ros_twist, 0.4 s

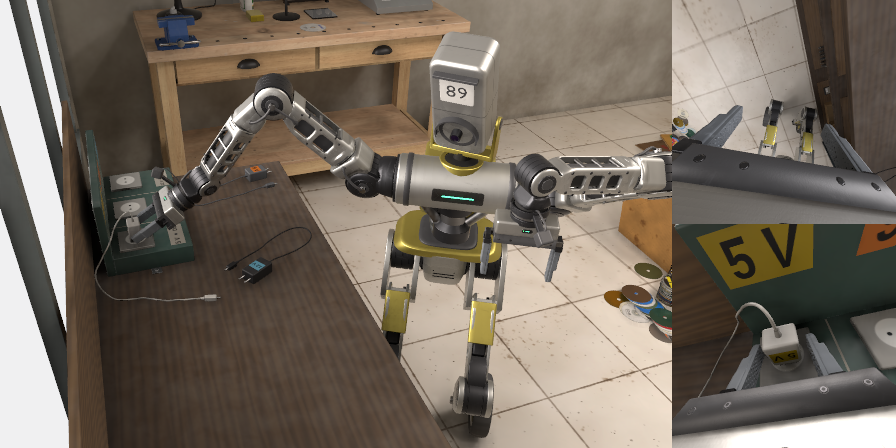R 213 -763 862, 43 -74 -52, -86 -50 0, 60. L 387 116 1010, 0 0 -100, 0 -100 0, 110. Base. Camera 1408 -64 1760, -82 -14 -56, -18 98 2

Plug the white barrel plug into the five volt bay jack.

right_twist: {linear: {x: -0.001, y: 0.002, z: 0.007}, angular: {x: 0.00, y: 0.00, z: 0.00}}
right_gripper: {position: 0.062}
left_twist: {linear: {x: 0.000, y: 0.000, z: 0.000}, angular: {x: 0.00, y: 0.00, z: 0.00}}
left_gripper: {position: 0.110}
cmd_vel: {linear: {x: 0.001, y: -0.001}, angular: {z: 0.000}}
